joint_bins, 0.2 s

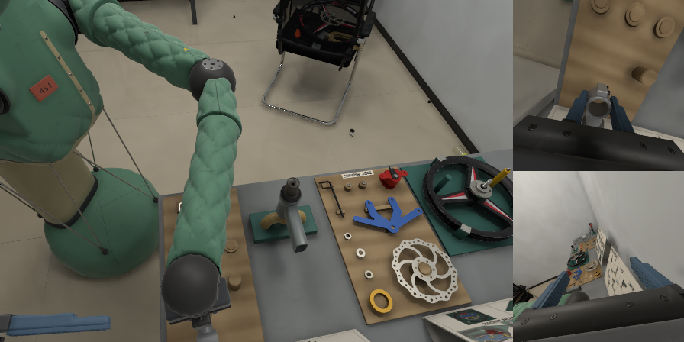R joints 141 -8 111 112 -64 -97 73, 699 -599 448, 91 33 -23, 30 -94 -16, 110. L joints 89 -17 -86 62 -93 95 -161, 707 -436 69, -2 4 -100, 87 50 0, 39. Torso joints 506. Base. Camera 816 -568 772, -10 58 -81, 97 23 5

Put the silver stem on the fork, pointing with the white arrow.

128 128 128 128 128 128 128 255 134 128 132 127 132 133 128 1 128 128 128 128
